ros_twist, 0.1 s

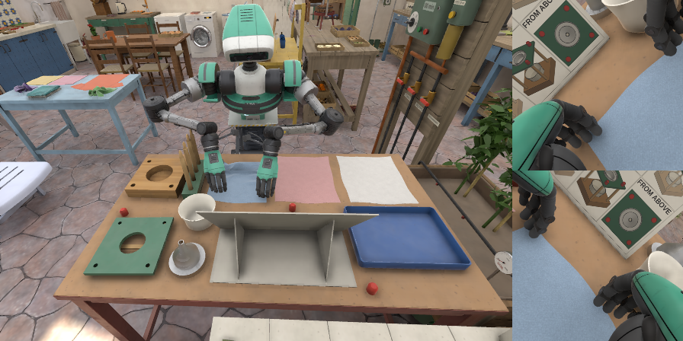R 575 -104 46, -5 1 -100, 97 26 -4, 64, tips 15 7 125, 21 86 125, 4 86 125, -12 87 122, -27 85 110. L 586 63 28, -7 0 -100, -97 24 7, 64, tips 15 -8 125, 21 -86 126, 4 -87 125, -12 -86 122, -28 -89 109. Base. Camera 1293 76 696, -77 -4 -63, -3 100 -3

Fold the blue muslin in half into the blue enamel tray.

right_twist: {linear: {x: -0.008, y: 0.001, z: 0.050}, angular: {x: -0.08, y: 0.00, z: -0.08}}
right_gripper: {position: 0.064}
right_thumb: {thumb_x: 0.000, thumb_y: 0.000, thumb_z: 0.000}
right_index: {index_x: 0.000, index_y: 0.000, index_z: 0.000}
right_middle: {middle_x: 0.000, middle_y: 0.000, middle_z: 0.000}
right_ring: {ring_x: 0.000, ring_y: 0.000, ring_z: 0.000}
right_little: {little_x: 0.000, little_y: 0.000, little_z: 0.000}
left_twist: {linear: {x: 0.000, y: 0.000, z: 0.000}, angular: {x: 0.00, y: 0.00, z: 0.00}}
left_gripper: {position: 0.064}
left_thumb: {thumb_x: 0.000, thumb_y: 0.000, thumb_z: 0.000}
left_index: {index_x: 0.000, index_y: 0.000, index_z: 0.000}
left_middle: {middle_x: 0.000, middle_y: 0.000, middle_z: 0.000}
left_ring: {ring_x: 0.000, ring_y: 0.000, ring_z: 0.000}
left_little: {little_x: 0.000, little_y: 0.000, little_z: 0.000}
cmd_vel: {linear: {x: 0.000, y: 0.000}, angular: {z: 0.00}}
